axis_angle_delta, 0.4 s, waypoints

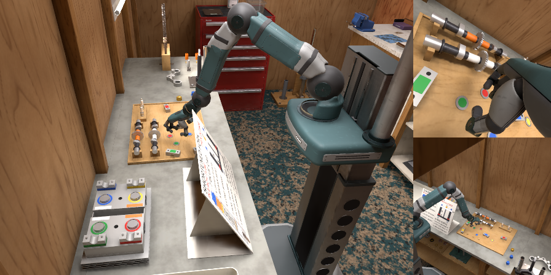R 550 -267 51, 0 0 -100, 87 -50 0, 23, tips 16 21 106, 17 74 108, 6 44 74. Base. Camera 533 873 846, -8 -81 -58, -100 9 2

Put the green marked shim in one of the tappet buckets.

position: 0.4 1.3 -4.8; rotation: 0.06 -0.09 0.99 1.1; gripper: 2.3; thumb: 0.0 0.0 0.0; index: 0.0 0.0 0.0; middle: 0.0 0.0 0.0
base: 0.0 0.0 0.0
